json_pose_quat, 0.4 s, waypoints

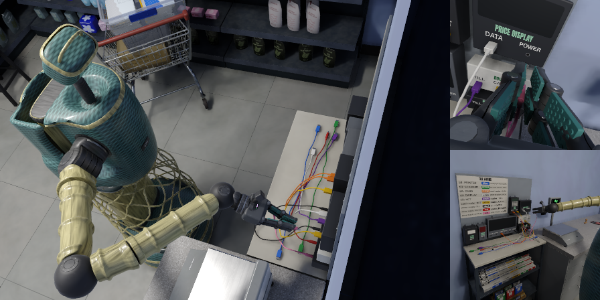R 880 -213 288, 95 -1 -32, 0 -100 0, 10. Base. Camera 1036 -681 1503, -31 46 -83, 92 35 -15
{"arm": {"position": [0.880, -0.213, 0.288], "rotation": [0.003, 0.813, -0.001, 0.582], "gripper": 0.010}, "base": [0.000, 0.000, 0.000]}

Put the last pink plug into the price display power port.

{"arm": {"position": [0.913, -0.213, 0.295], "rotation": [0.003, 0.813, 0.000, 0.582], "gripper": 0.000}}
